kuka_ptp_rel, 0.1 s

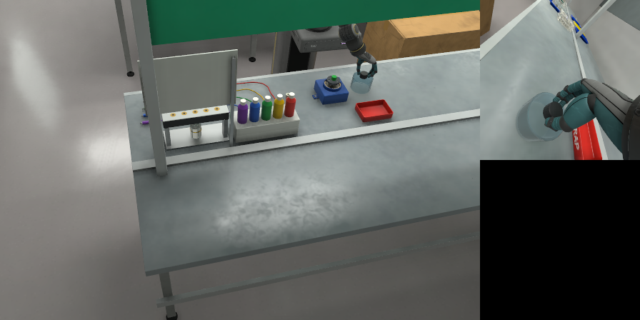R joints 41 27 45 123 35 26 -98, 429 102 78, 0 0 -100, 42 91 0, 29, tips 13 16 105, 21 58 106, 6 59 106. Torso joints 487. Base. Camera 1865 -761 1249, -66 16 -74, 19 98 3

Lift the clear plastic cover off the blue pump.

PTP_REL {A1 0.23, A2 -1.11, A3 0.26, A4 -0.13, A5 0.12, A6 1.00, A7 0.60}
GRIP(41.9)
SET_thumb({thumb_x 0.0, thumb_y -5.3, thumb_z -1.0})
SET_index({index_x -1.0, index_y 7.6, index_z -1.0})
SET_middle({middle_x 0.0, middle_y 6.7, middle_z -1.0})
